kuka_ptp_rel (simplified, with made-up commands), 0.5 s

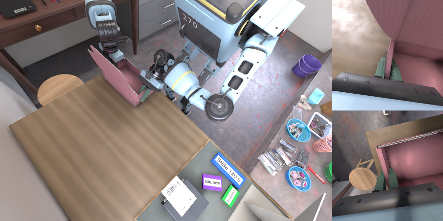R joints 102 40 -83 108 -105 90 -115, 478 -174 802, 1 -1 -100, -4 100 -1, 9. L joints 94 18 -95 115 20 -100 97, 486 37 788, 68 8 -73, 6 -100 -6, 14. Torso joints 370. Base. Camera 741 332 1448, -40 -23 -89, -71 69 15

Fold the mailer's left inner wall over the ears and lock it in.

R: PTP_REL {A1 0.17, A2 -0.05, A3 0.10, A4 -0.16, A5 0.15, A6 0.12, A7 -0.13}
R: GRIP(0.0)
L: PTP_REL {A1 -0.26, A2 0.02, A3 -1.82, A4 -1.31, A5 -0.87, A6 1.73, A7 1.17}
L: GRIP(12.6)
SET_torso({t1 -1.4})
